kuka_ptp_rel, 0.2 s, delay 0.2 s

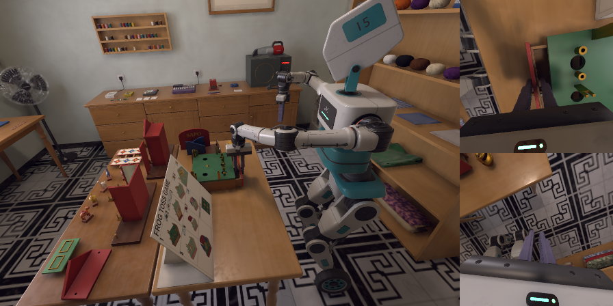R joints 123 87 -105 135 -76 101 -109, 291 -339 194, 0 0 -100, -37 -93 0, 15. L joints 89 1 -104 56 -83 78 -27, 547 3 38, 0 0 -100, 99 15 0, 22. Torso joints 328. Base. Camera 509 957 759, 8 -84 -53, -100 -6 -5

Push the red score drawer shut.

R: PTP_REL {A1 0.03, A2 0.06, A3 0.03, A4 0.07, A5 0.02, A6 0.03, A7 0.02}
L: PTP_REL {A1 2.00, A2 0.55, A3 0.96, A4 1.16, A5 0.86, A6 1.80, A7 0.40}
